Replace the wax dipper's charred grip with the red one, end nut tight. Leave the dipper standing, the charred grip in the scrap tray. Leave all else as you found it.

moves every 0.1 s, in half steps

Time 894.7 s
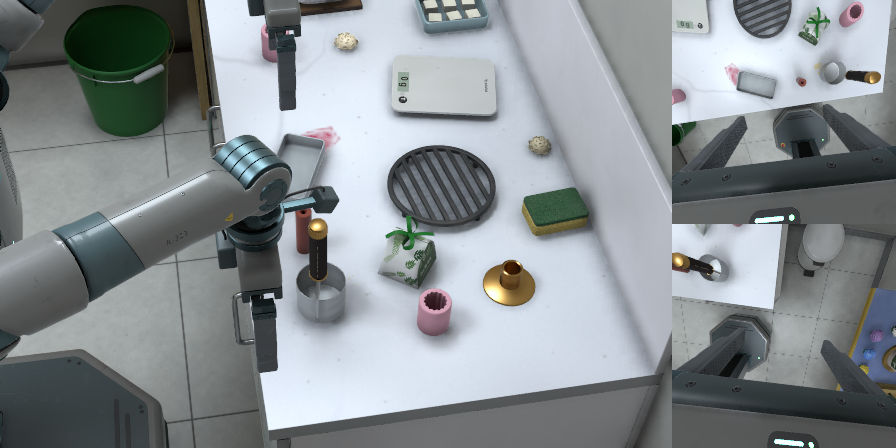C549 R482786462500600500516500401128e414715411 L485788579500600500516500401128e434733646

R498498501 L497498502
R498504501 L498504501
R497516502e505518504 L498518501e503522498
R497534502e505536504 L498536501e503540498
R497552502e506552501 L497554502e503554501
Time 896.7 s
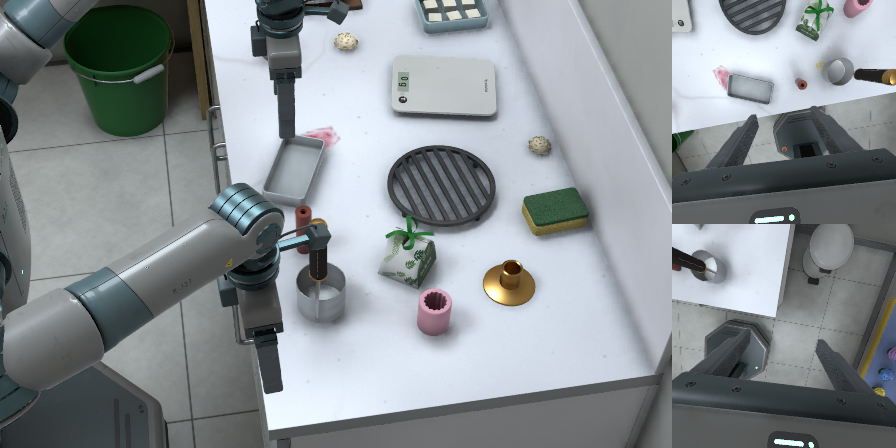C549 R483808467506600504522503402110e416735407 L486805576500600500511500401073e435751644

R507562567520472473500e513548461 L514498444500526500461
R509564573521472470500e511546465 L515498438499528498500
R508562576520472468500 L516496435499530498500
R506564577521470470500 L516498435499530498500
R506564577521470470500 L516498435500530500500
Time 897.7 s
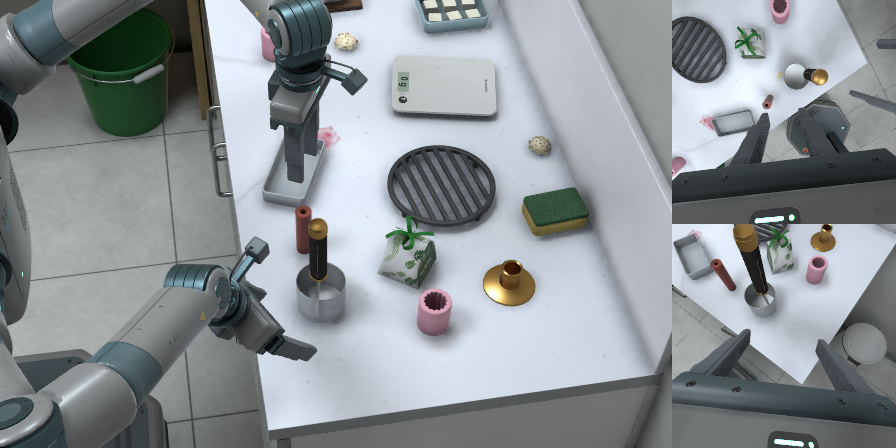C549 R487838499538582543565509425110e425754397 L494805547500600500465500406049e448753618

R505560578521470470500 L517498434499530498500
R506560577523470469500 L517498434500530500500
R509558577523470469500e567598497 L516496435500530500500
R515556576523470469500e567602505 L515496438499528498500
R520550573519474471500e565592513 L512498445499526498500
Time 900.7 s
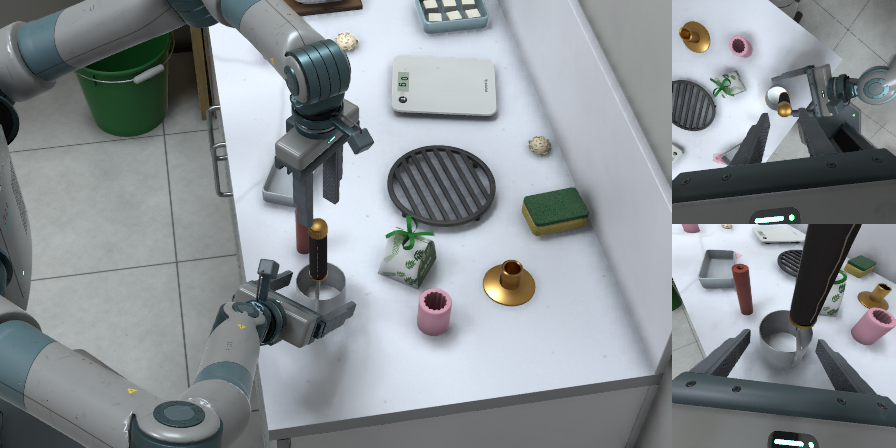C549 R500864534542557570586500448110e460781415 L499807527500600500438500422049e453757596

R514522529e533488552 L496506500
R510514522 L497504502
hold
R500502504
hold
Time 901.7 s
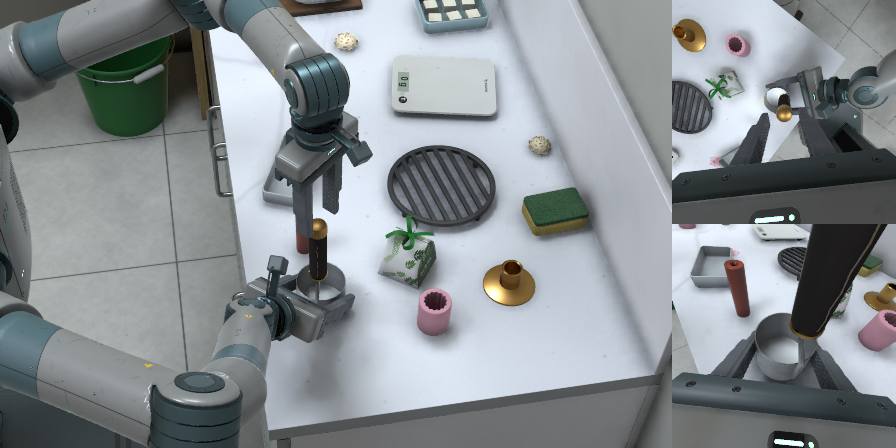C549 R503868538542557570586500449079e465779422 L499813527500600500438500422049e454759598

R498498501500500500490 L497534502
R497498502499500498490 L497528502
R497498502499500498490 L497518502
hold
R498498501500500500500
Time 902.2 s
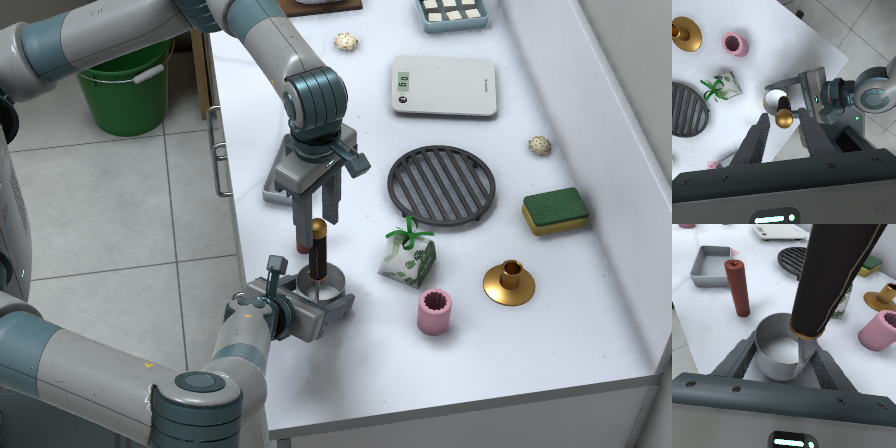C549 R503868538542557570586500449079e465779422 L499818527501600500438500422049e455762600

hold
hold
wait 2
L498498501500454500460
L498498501500408500460e490482492
L498498501500376500460
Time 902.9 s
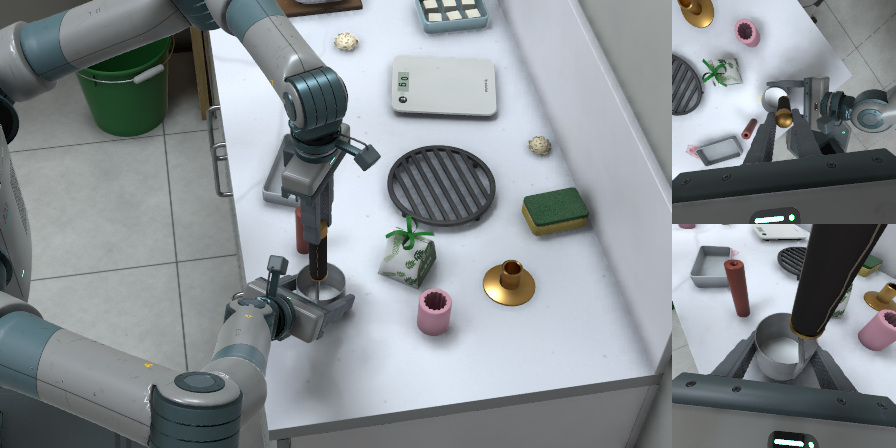C549 R503868538542558570586500449079e465779422 L499818527501600500467500406027e455761599

L497498502498366501490
L497498502498364501490e485472491
L497498502498364501490
L497498502500364500500
L497498502500364500500
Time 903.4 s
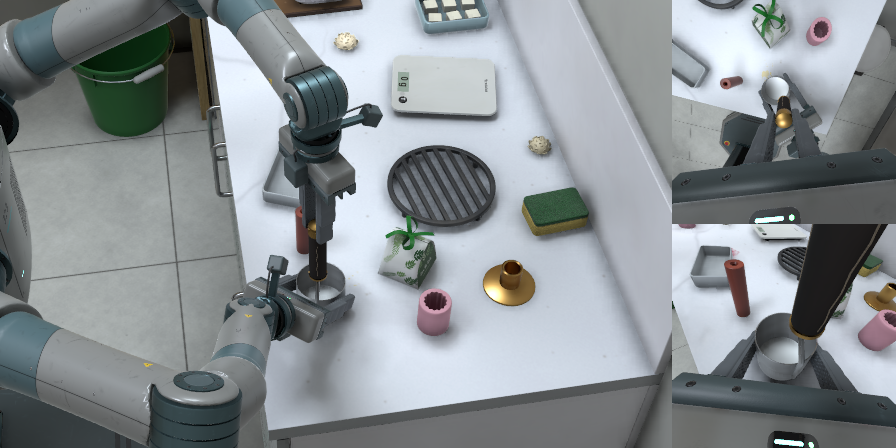C549 R503868538542558570586500449079e464779422 L499818527500600500564500424027e451754598

L497498502500364500500e482468483
L497498502500364500500
L497498502500364500500
L497498502500364500500e478470476
L498498501500364500500
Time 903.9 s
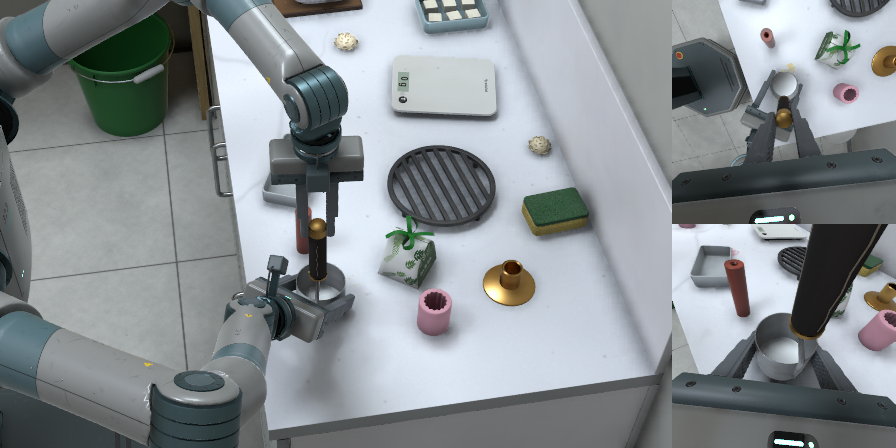C549 R503868538542558570586500449079e465779422 L499818527500600500598500517027e446746594

L497498502500364500500
L497498502500364500500e477470467
L497498502500364500500
L497498502500364500500
L497498502500364500500e474474460
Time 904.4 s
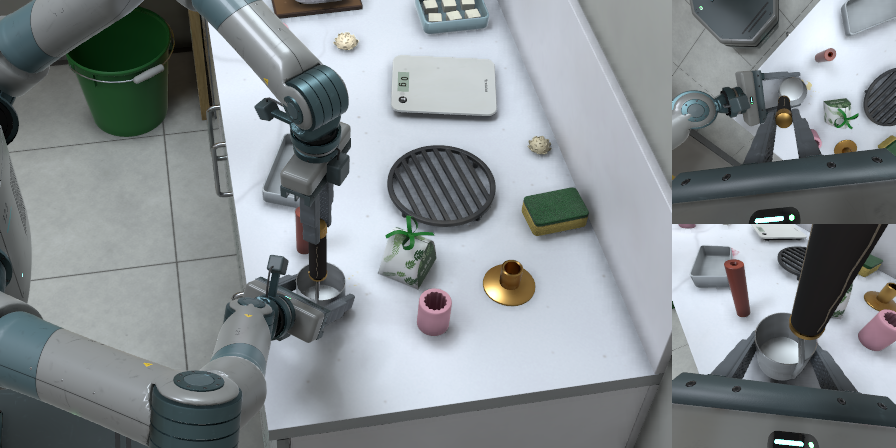C549 R503868538542558570586500449079e465779422 L499818527500600500535500594027e440739588

L497498502500364500500
L497496502500366500500
L498498501501366502500
L499498503501366502500e474482448
L498496504500368500500
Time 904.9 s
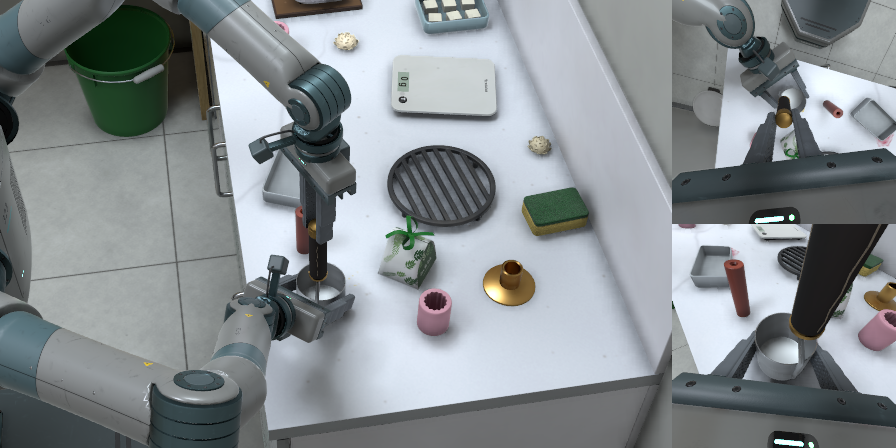C549 R503868538542558570586500449079e465779422 L499818527500600499437500578027e434733579

L497496502502372499500e481490460
L497496502503376501500e494502480
L498496504501376502500e501506487
L498496504501402502500e504506491
L498496504501444502500
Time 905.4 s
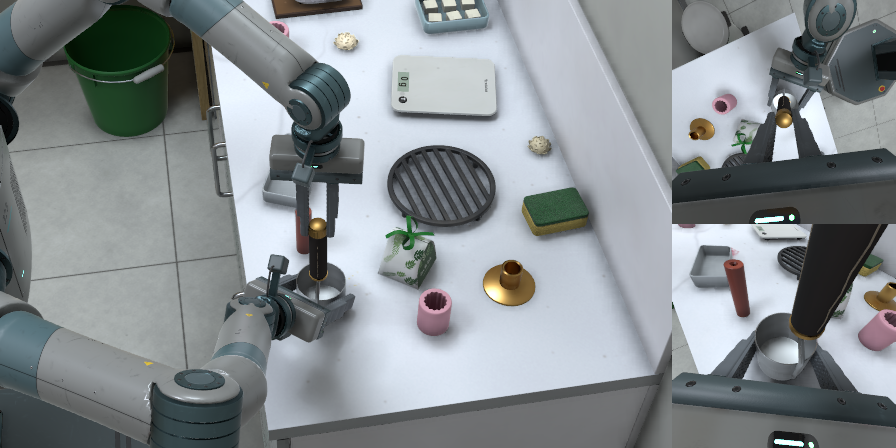C549 R503868538542558570586500449079e465779423 L499818527500600499400500501027e430730575

hold
R498498501 L497496502
hold
L495496503500500500514
L495498503501528502500e526518526
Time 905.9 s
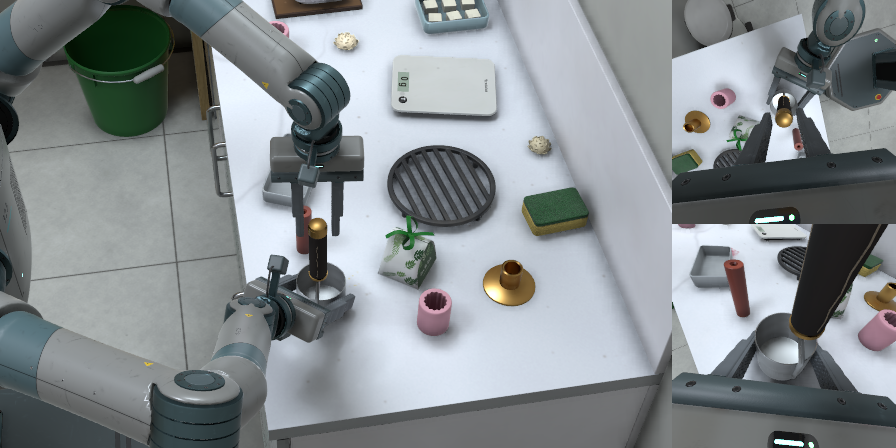C549 R503868538542558570586500449079e465779423 L499817527500600500400500498041e430730574

L496500500501574502500e556542566
L498500501500612500500e569558582
L502498503499628498500
L499496503499634498500
L496498500500634500500
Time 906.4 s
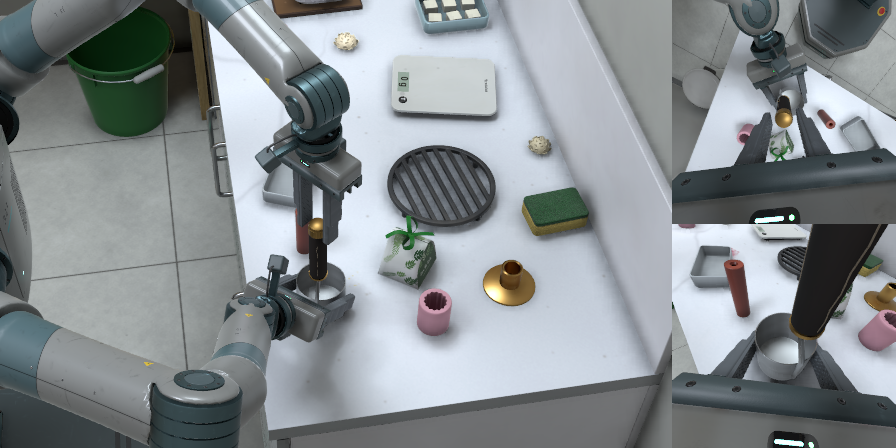C549 R503868538542558570586500449079e464779422 L499817527500600500433500575041e440739588

L496498500500636500500
L498500501500636500500
L499498503500636500500
L498498501500634500500e526538519
L497498502500634500500
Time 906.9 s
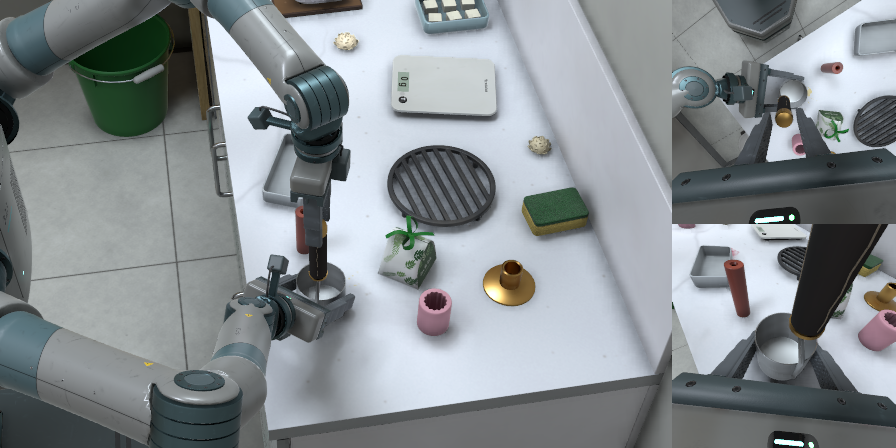C549 R503868538542558570586500449079e465779422 L499817527500600500531499595041e447747594

L497498502500634500500
L497498502500636500500
L497500502500636500500e523536509
L497500502500634500500e515524505
L498498501500628500500
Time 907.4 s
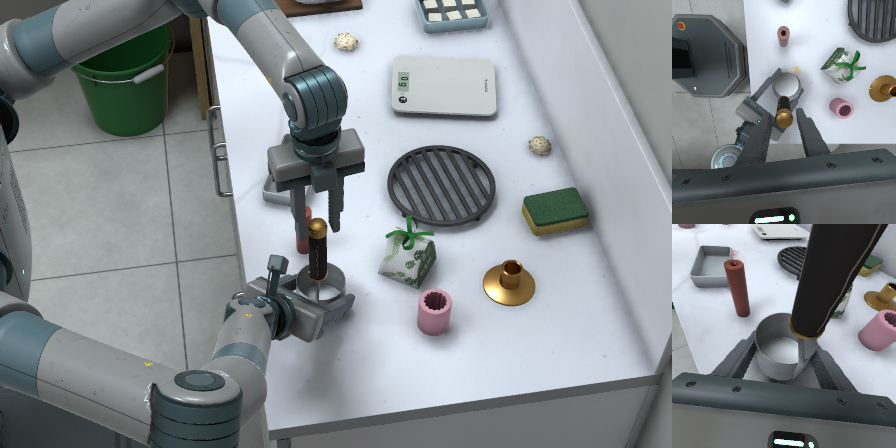C549 R503868538542558570586500449079e465779422 L499817527501600500597499522041e451754597

L497498502500628500500
L498498501500630500500
L497498502500632500500e517532501
L498498501501634502500
L497498502501636502500
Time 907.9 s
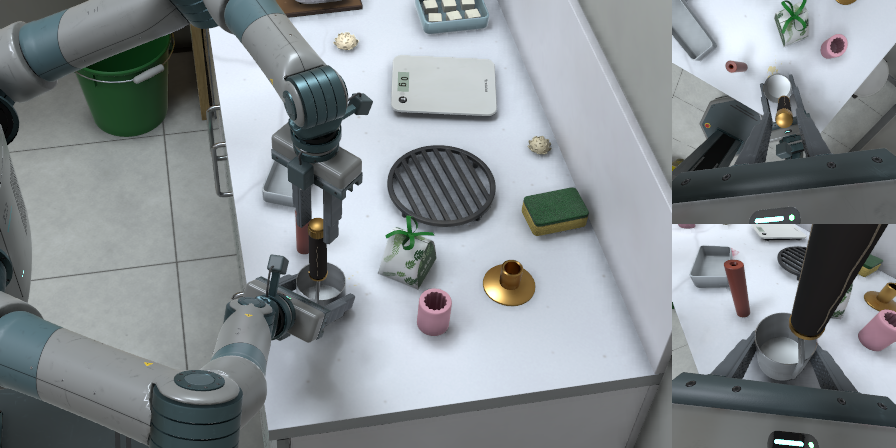C549 R503868538542558570586500449079e465779422 L499817527500600500571500430041e454760599

L498500501500636500500
L497498502500636500500e513528501
L497498502500636500500
L497498502500636500500
L497500499500636500500
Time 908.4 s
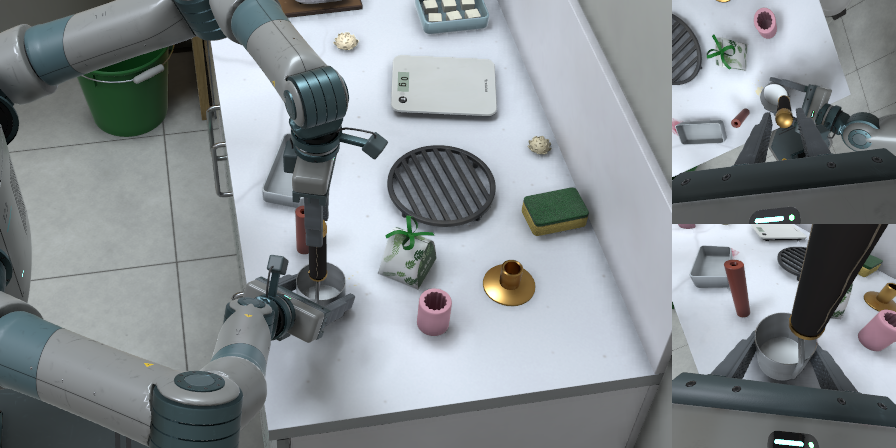C549 R503868538542558570586500449079e465779422 L499817527500600500475500403041e457766599

L498498501500614500500
L497498502500570500500
L497498502500530500500
hold
hold
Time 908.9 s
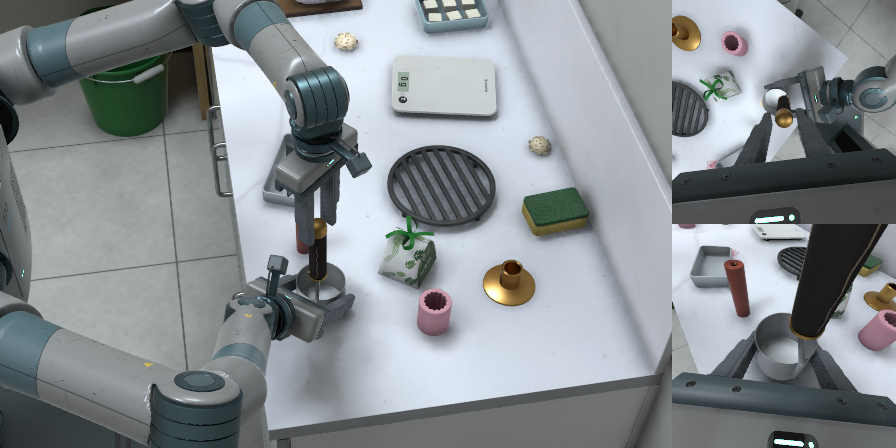C549 R503868538542558570586500449079e465779422 L499817527500600500438500422041e458769599

hold
L497498502500454500460e495488496
L497498502500408500500
L497496502502376499500
L498496504502366499500
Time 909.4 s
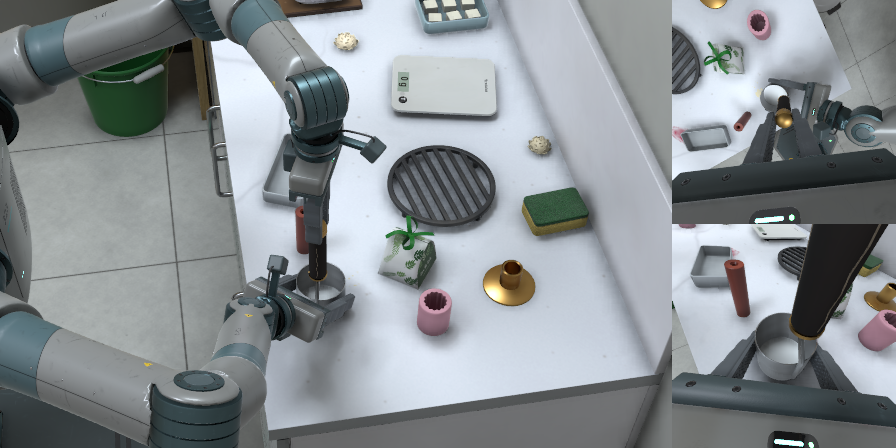C549 R503868538542558570586500449079e464779422 L499818527500600500486500401028e457766599

L499496503502364499500
L498496504500364500500
L497496502500364500500e488472493
L497496502503364501500
L497496502503364501500
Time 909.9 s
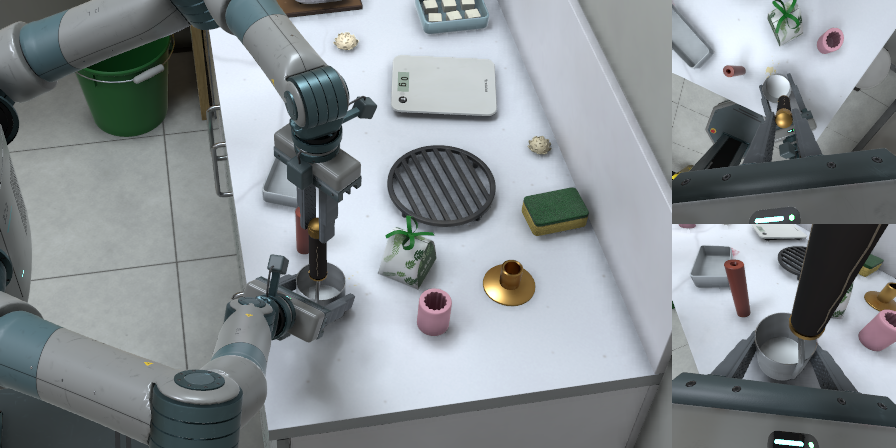C549 R503868538542558570586500449079e465779423 L499818527500600500579500438028e454760599

L497496502503364501500
L497496502500364500500e485472488
L497496502500364500500
L497496502501364502500
L497496502501364502500
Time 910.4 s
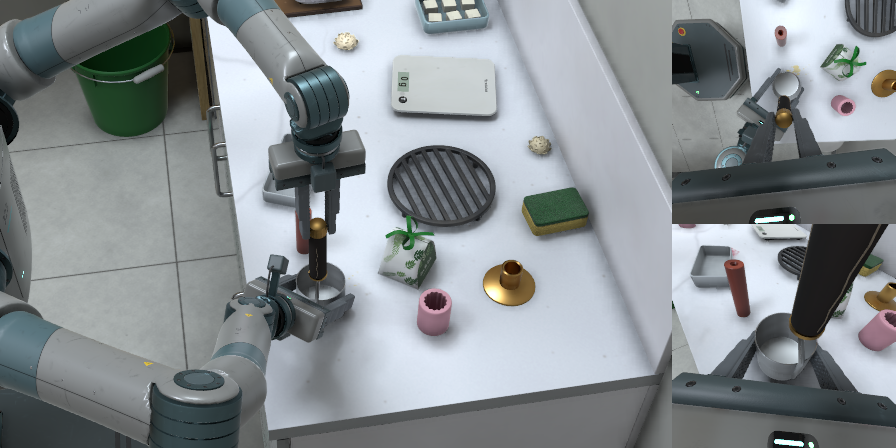C549 R503868538542558570586500449079e465779423 L499818527500600500593500537028e451754597

L497496502501364502500e481468481
L497496502500364500500
L497496502500364500500
L497496502500364500500
L498496501500364500500
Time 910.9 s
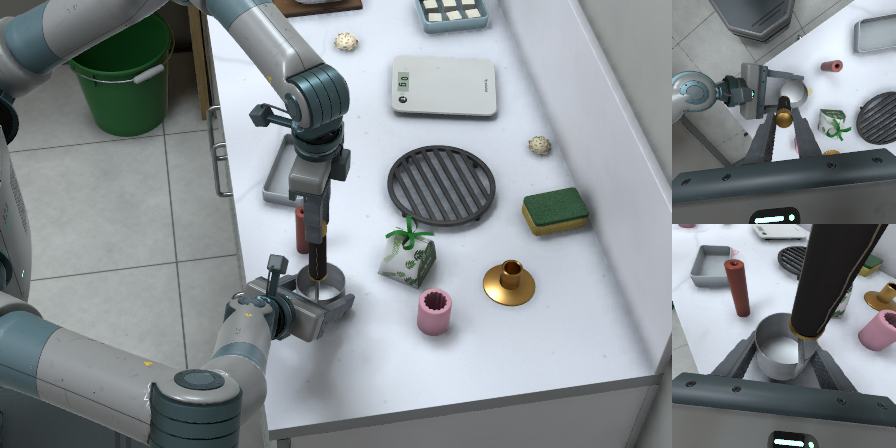C549 R503868538542558570586500449079e465779423 L499817527500600499515501599028e446746594

L498496501500364500500e476470470
L497496502500364500500
L497496502500364500500
L497496502500364500500
L499496503503364501500
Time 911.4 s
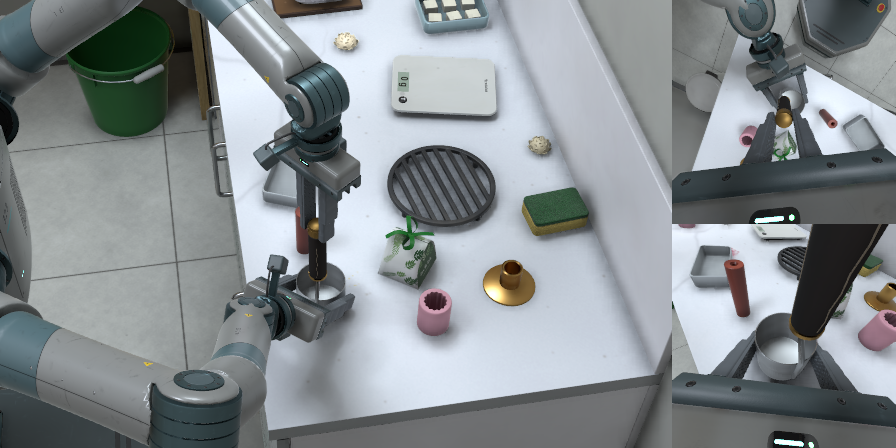C549 R503868538542558570586500449079e465779423 L499817527500600499422501562028e440738588

L498496501503364501500e472474452
L497496502503372501500
L497496502502412499500
L498496504500456500500
L498496504500486500500
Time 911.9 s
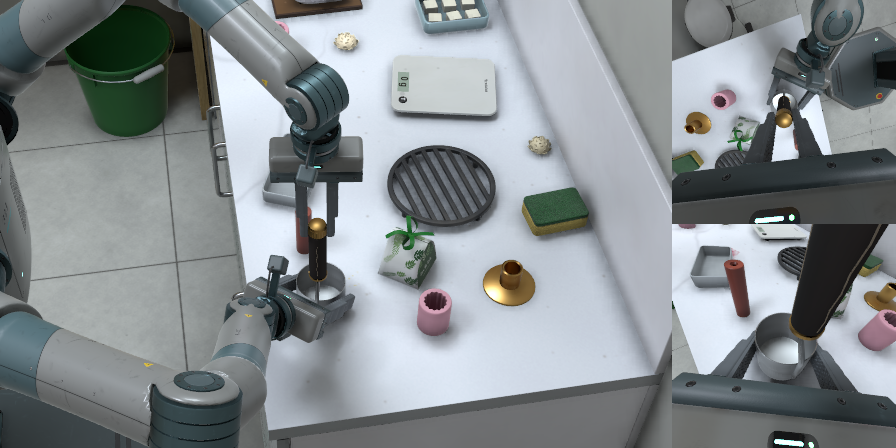C549 R503868538542558570586500449079e465779423 L499817526500600499400500497028e434733581

hold
hold
L496498500501546502513e534532531
L497496502500592500500e552550552
L498498504500626500500
